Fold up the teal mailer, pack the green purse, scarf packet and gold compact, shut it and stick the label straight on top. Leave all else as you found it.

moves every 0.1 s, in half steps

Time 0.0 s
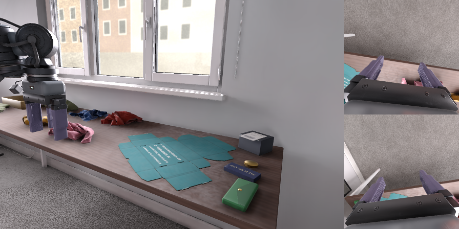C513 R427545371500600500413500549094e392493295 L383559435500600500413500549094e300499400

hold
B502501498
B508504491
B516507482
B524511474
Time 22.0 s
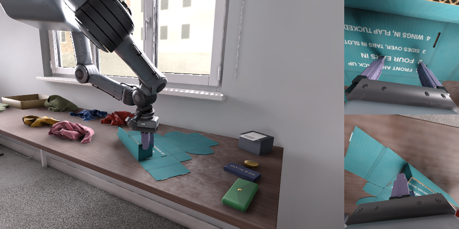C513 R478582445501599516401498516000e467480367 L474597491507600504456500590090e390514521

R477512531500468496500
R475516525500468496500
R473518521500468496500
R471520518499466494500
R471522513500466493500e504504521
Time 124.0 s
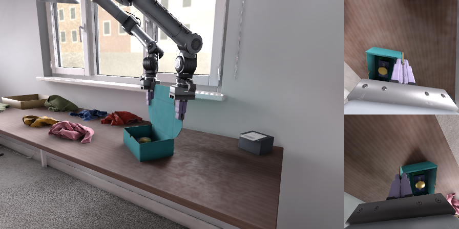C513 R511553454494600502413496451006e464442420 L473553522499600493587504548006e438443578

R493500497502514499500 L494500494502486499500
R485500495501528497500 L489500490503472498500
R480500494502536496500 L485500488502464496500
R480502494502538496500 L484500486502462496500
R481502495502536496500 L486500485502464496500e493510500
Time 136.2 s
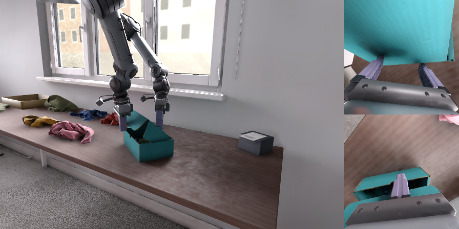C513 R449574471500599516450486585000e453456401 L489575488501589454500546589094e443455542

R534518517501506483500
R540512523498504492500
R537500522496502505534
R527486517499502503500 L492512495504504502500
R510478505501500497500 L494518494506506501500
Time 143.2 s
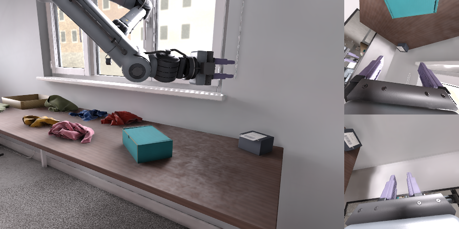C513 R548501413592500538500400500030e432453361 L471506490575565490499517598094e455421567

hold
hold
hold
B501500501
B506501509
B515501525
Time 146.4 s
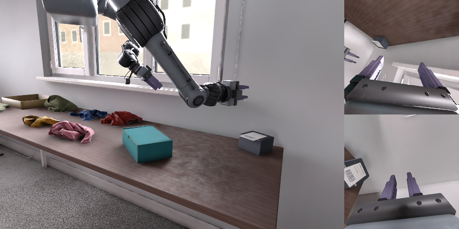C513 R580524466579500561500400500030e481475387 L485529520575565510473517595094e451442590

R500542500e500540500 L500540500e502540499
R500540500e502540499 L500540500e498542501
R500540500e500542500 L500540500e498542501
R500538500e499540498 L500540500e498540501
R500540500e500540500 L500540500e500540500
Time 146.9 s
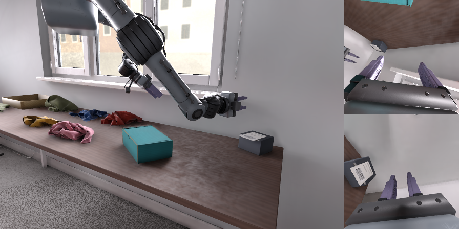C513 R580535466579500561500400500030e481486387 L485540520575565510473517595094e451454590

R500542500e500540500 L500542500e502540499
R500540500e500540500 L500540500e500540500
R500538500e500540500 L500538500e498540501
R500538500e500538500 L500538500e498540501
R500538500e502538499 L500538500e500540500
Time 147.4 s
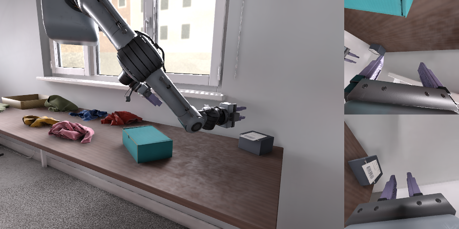C513 R580547466579500561500400500030e481497387 L485552520575565510473517595094e451465590

R500542500e500540500 L500540500e502540499
R500540500e500540500 L500540500e500540500
R500540500e500540500 L500540500e500540500
R500540500e500540500 L498540501e498540501
R500536500e500538496 L500536500e496542505
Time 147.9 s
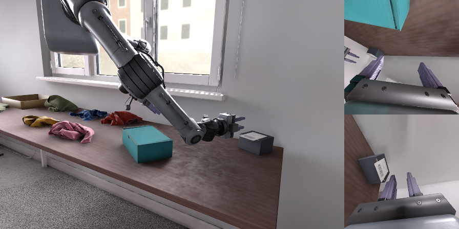C513 R580559466579500561500400500030e481508387 L485563520575565510473517595094e452476589

R500526500e501532490 L500526500e490542511
R500516500e502520492 L500516500e494526509
hold
R500500500
hold
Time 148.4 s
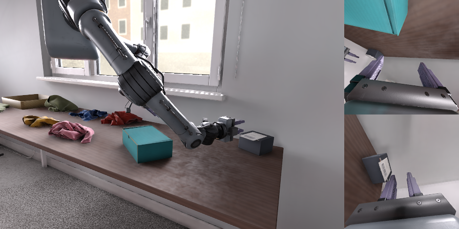C513 R580561466579500561500400500030e482513386 L485566521575565510473517595094e450481591

R500502500
hold
R501502502
R503512505
R505520511
R502516508
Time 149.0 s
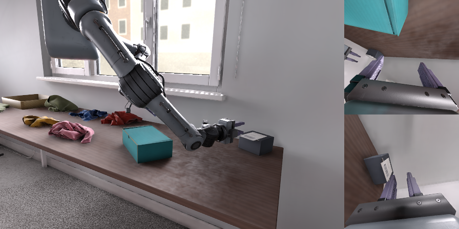C513 R581564467579500561500400500030e482514388 L485566520575565510473517595094e450481591

hold
hold
R500500500
hold
hold
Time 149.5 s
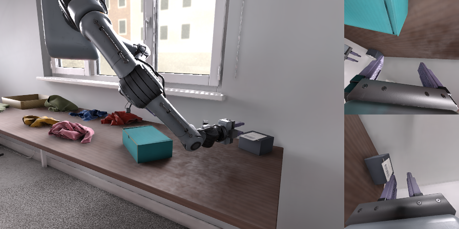C513 R581564468579500561500400500030e482515389 L485566520575565510473517595094e450481591

R499502498
R498502497
hold
hold
hold
R510538508500502500500e489530540
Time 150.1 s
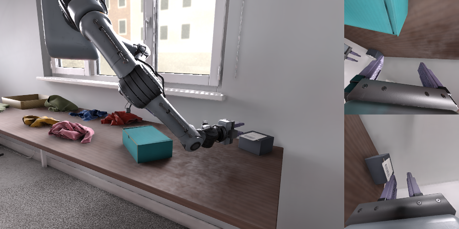C513 R580564468579500561500400500030e482515389 L485566520575565510473517595094e450481591

R522574517e488554587
R536574532500502500500e495552618
R549552538e505534631
R545528531501502502500e511514606
R531510521e511500568
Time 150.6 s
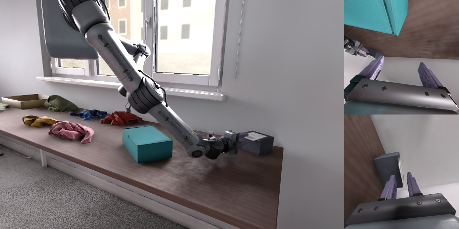C513 R590579475580499560500400499030e481525417 L485566521576565510473517595094e450481591

R517504508e507498531
Re502500508
hold
R499500498500502500470
hold
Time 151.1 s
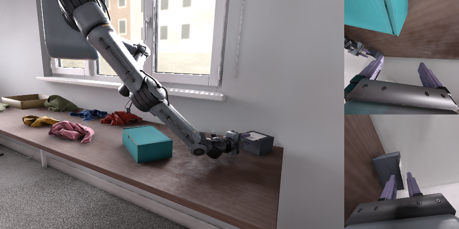C513 R592579477580500560500400500030e482525421 L485566520575565510473517595094e450481591

hold
hold
hold
hold
hold
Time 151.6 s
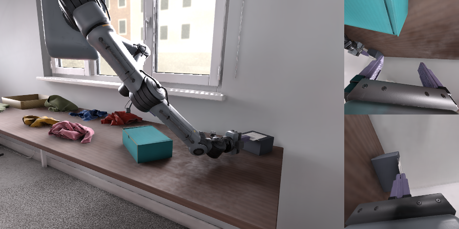C513 R592579476581499559500400499000e482525421 L485566520575565510473517595094e450481591

hold
hold
hold
R493476493
R482450485e497484389
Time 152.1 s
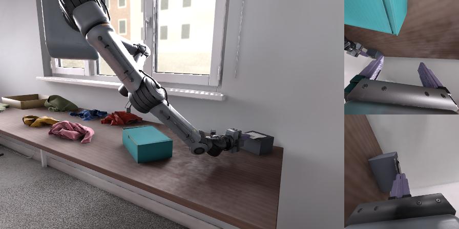C513 R592575476581499559500400499000e482525417 L485566521575565510473517595094e450481591

R473436479
R474432481
R478426488500498500500
R479426492 L499500503500500500460
R455452492498500501500e489472436 L496500493500506504460
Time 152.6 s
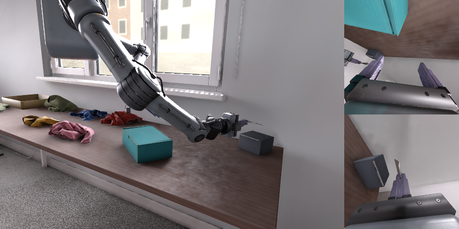C513 R585556471581501559501400500000e480517390 L485566520575565509474517595094e451481591

R423482498498502504500e478480441 L491500485499512510460
R402502501497502507500 L487500482497516514500
R399504504497502507500 L487500482497518514500
R402500501497504507500 L491498482498518513460e443542530
R406500499497504507500 L491498482498518513460e439550523
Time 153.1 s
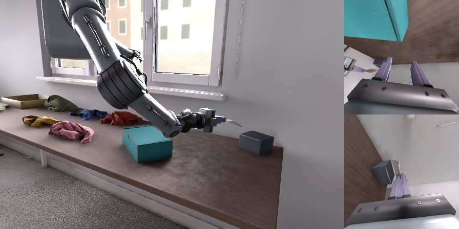C513 R559556471582508556507400504000e472513376 L482566515567574497487516598045e438490599

R404502500494504506500 L488500481497518514460e441552515
R402504501494504506500 L488498484497518514462e452544506
R404502500497502507500 L490498483498518513500e472534496
R404502500497502507500 L491498485499516514500e491524489
R404502500496504505500 L490498483499516514500e504514488
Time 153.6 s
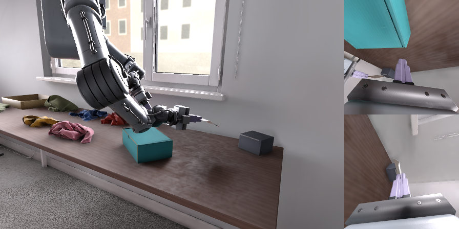C513 R534557471583515554513401508000e463512368 L479566511557581486499517598000e428501601

R402502501497504507500 L488500484498518513500
R402502501495504508500 L486500485499518514500
R404502500495504508500e463516497 L488498484499516514500
R406502499496504505500e462520502 L490498483497516514500
R404502500496504505500 L490498483497518514500
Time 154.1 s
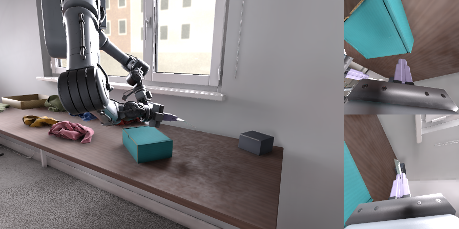C513 R508557471584523550520403511000e452517367 L476565507543587476513520597000e431500598

R401502502497504507500 L488498484499518514500
R401502500495504508500 L488498484499516514500
R403502499495502508500e420518504 L488498484498516513500
R402504501497502507500e399514504 L487498482497518514500
R402502501497504507500e393508505 L485498483498518515500
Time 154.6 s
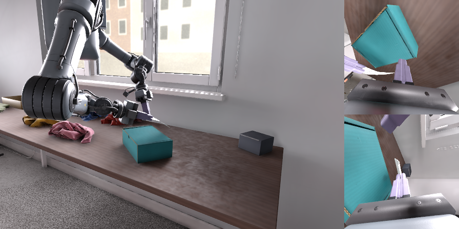C513 R478558471583531546528405515000e432522368 L472565502524592469527525593000e436498596

R406502499497504507500e396500507 L487496487499516514500
R439500500498502504500e433496506 L494498490500512507500
R477500500 L498500497499504503500
hold
R503500501500500500500
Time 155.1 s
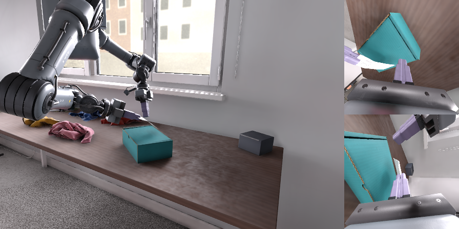C513 R467558471583534544530406516000e417522369 L471564500517593467532526591000e439497594

hold
L499500498
hold
hold
R502502499
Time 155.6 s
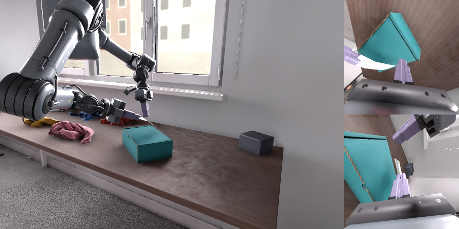C513 R467558471583534544530406516000e417522369 L471564500518593467532526591000e439497594

hold
hold
hold
R499514498
R497530495
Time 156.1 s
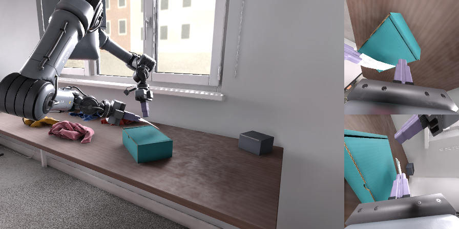C513 R467560471583534544530406516000e418522369 L471564500518593467532526591000e439497594

R494536494
R494536494500502500500
R491536494
R489536493
R490536495
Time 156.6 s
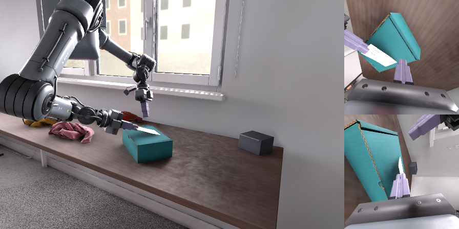C513 R464570469584534543530406515000e416522370 L471564500518593467532526591000e439497594

R491534496 L504502495
R494520499 L516508469
L531516439
L540520424
L539522426
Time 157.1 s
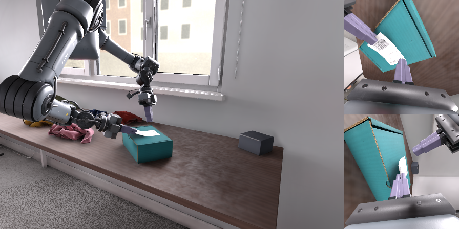C513 R464574469584534543530406515000e416523371 L477567489517593467532526591000e446500584

R500500500 L532534441e529514440
L524546455
L513544475
L503532493
L499516503
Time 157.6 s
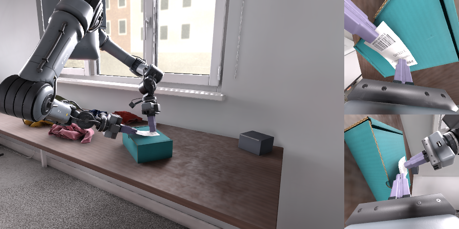C513 R464574468584534543530406516000e416523371 L482577479517593467532527591000e450504573

hold
hold
R500500500500500500513
hold
hold
hold
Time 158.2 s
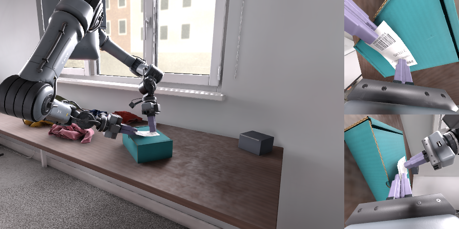C513 R464574468584534543530406516006e416523371 L482577479517593467532527591000e449505573

hold
hold
R493498497
R483492492e481488493
R474488488e471482487
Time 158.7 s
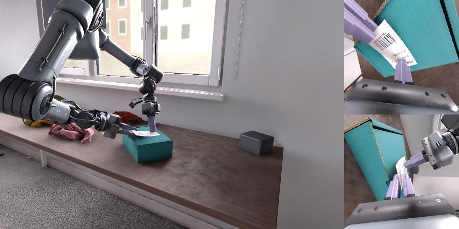C513 R462573468584534543530406516013e414522371 L482577479517593466532527591000e449505573

R473488486
R472486485 L498504504
R465480482 L497494502
R460476480e468470482 L480490494
R457474480e462466481 L453492477
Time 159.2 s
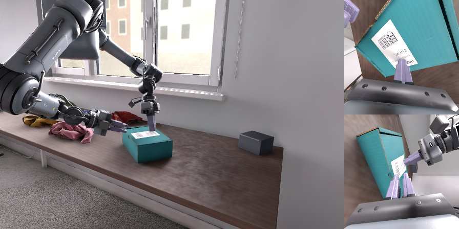C513 R455569464583534543530406516013e407516367 L482576479518593467532526591000e449505573

R458472477 L448506473
R460474477 L473520483
R473478486 L492512495
R488490496 L496494500
L480486491
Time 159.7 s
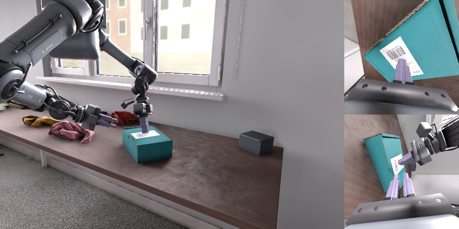C513 R445562459584534543530406516013e403510363 L473576474518593467532526591000e448507571

L455490476e504504483
L451504474
L472518485
L491522496
hold
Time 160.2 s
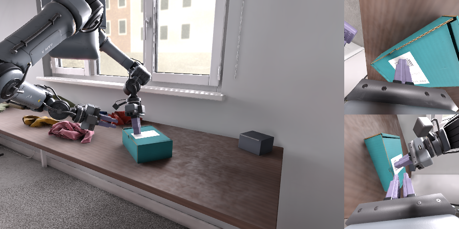C513 R445562459584534543530406516013e403510363 L465577470518593467532527591000e448510568

hold
R500500500
hold
R500500500500500500540 L500492504500500500540
R500500500500500500540 L498460508500500500540
R500500500500500500540 L490438522500500500540
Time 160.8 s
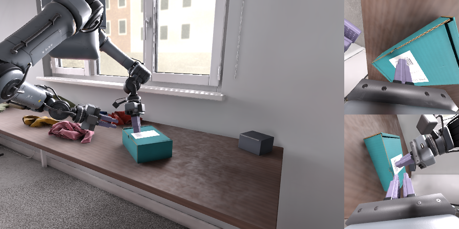C513 R445562459584534543530406516016e403510363 L465574471517593467532527591000e449508569

R500500500500500500540 L482438539500500500540e513464532
R498500501500500500530 L473448552500500500540e516446544
L472452557500500500540e513436548
L478466544501500502539e509450537
L489484521
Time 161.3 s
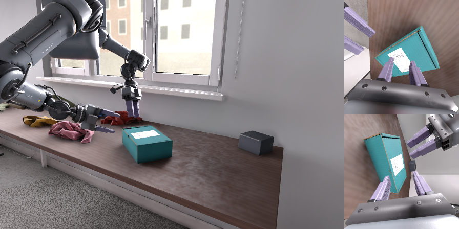C513 R445562459584534543530406516060e403510363 L459560483518593467532527591050e452496580

hold
hold
hold
hold
hold
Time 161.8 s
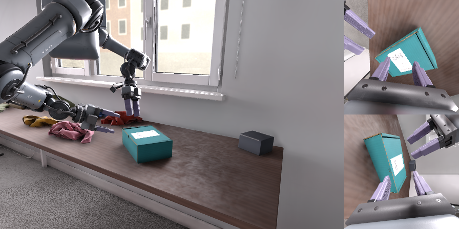C513 R445562459584534543530406516060e403510363 L458559484517593467532527591060e452495580

hold
hold
hold
hold
hold
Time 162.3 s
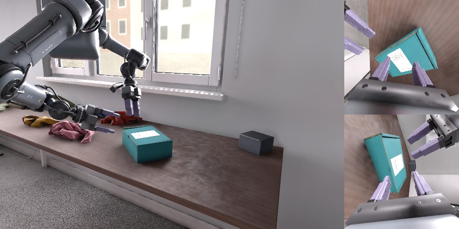C513 R445562459584534543530406516060e403510363 L458559483517593467532527591060e452495580

hold
hold
hold
hold
hold
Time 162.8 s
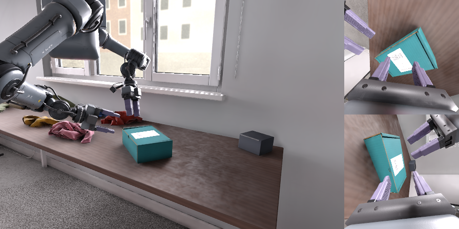C513 R445562459584534543530406516060e403510363 L458559483517593467532527591060e452495580

done
